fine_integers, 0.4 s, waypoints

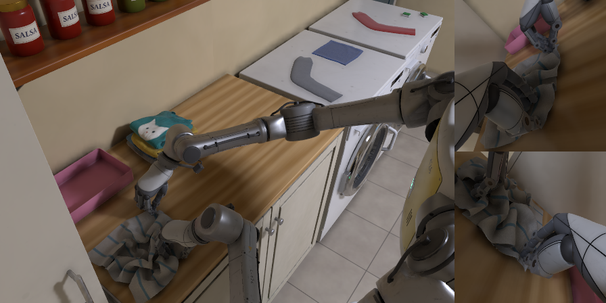R 782 66 16, 14 4 -99, 34 94 9, 0, tips 20 54 129, 27 60 135, 6 53 131, -11 56 132. L 641 169 18, 13 6 -99, -99 -4 -13, 23, tips 15 -31 134, 25 -70 135, 6 -71 135, -11 -66 131. Base. Camera 265 660 915, 31 -68 -67, -91 -41 0
78174,6633,1611,5262,29619,1042,0,1962,5449,12927,2693,5985,13494,568,5269,13096,-1113,5596,13168,64111,16904,1839,-21733,20845,-786,2349,1540,-3103,13357,2458,-7049,13521,624,-7095,13506,-1142,-6597,13115,0,0,0

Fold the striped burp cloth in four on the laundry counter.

78104,6639,2378,5239,29588,956,0,2111,7637,11617,2074,3916,12487,564,5072,13012,-1113,5467,13167,64136,16868,1789,-21714,20810,-804,2548,1463,-3048,13328,2460,-7042,13523,626,-7092,13511,-1145,-6584,13115,-40,58,8
